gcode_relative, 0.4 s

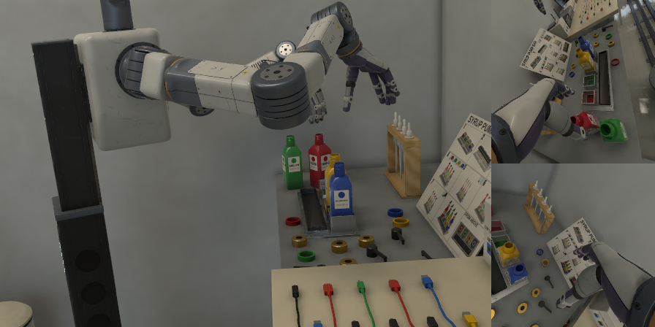R 560 -280 352, 0 0 -100, 98 17 0, 96, tips 15 -12 123, 21 106 124, 4 106 125, -13 107 122, -28 104 102. L 622 184 243, -1 -1 -100, -13 99 0, 86, tips 15 4 125, 21 -95 127, 4 -98 125, -13 -98 122, -28 -98 105. Base. Camera -164 -1436 587, 32 91 -26, 93 -35 -9

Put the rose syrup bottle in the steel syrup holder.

T2 G91 G1 X40.1 Y2.8 Z-28.8 A0.1 B0.1 C2.6 S84.2
T2 M100 (thumb) -0.9 -1.1 -0.7
T2 M100 (index) -0.5 0.1 0.4
